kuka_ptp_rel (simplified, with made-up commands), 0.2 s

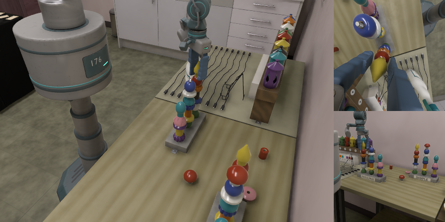R joints -15 46 110 0 24 -41, 529 130 234, 1 0 -100, -83 56 0, 41. Torso joints 412. Base. Camera 829 -688 731, -36 69 -62, 89 46 0

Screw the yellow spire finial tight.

PTP_REL {A1 0.73, A2 -0.28, A3 0.57, A4 0.09, A5 -0.11, A6 -24.07}
